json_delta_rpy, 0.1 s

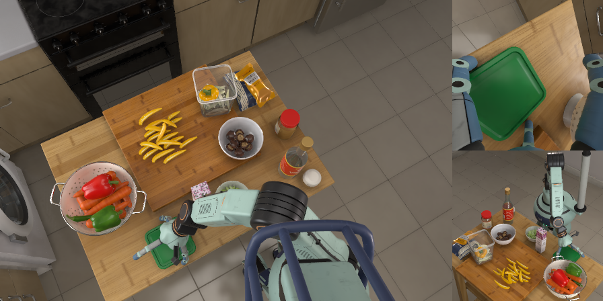R 281 407 32, -2 55 -84, 86 43 26, 142, tips 0 -91 140, 84 48 138, -82 51 138. Camera 112 319 1294, 27 -20 -94, -48 -88 4

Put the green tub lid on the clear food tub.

{"arm": {"position": {"x": 0.3, "y": 0.0, "z": 2.0}, "thumb": {"thumb_x": 0.0, "thumb_y": 8.0, "thumb_z": 5.2}, "index": {"index_x": -6.7, "index_y": -3.6, "index_z": 4.6}, "middle": {"middle_x": 6.5, "middle_y": -4.1, "middle_z": 5.1}}}
